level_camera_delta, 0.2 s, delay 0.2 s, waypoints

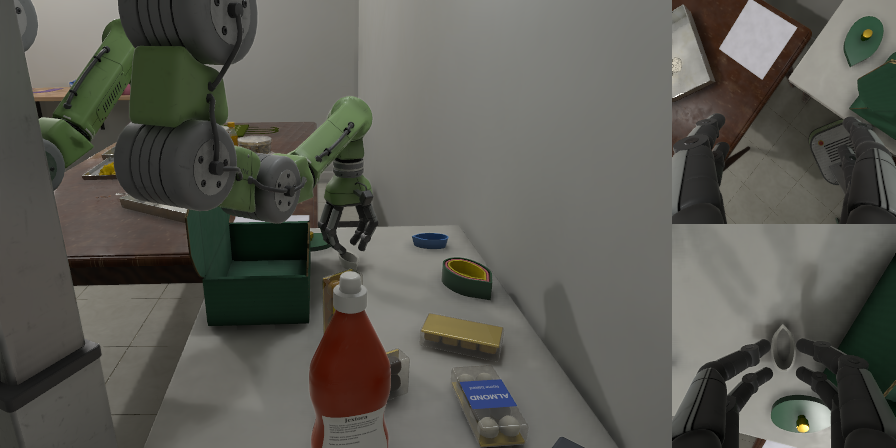R 22 423 993, 0 100 0, -90 0 -43, 28, tips 18 -22 147, 18 22 147, -18 22 147, -18 -22 147. L -351 265 1113, 15 94 30, 59 16 -79, 126, tips 18 74 147, 18 -74 147, -18 -74 147, -18 74 147. Base. Camera 473, 0 36 93, 100 1 0

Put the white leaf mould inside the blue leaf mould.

R500504500500500500501t500500500i500500500m500500500r500500500 L500500500 B500500500
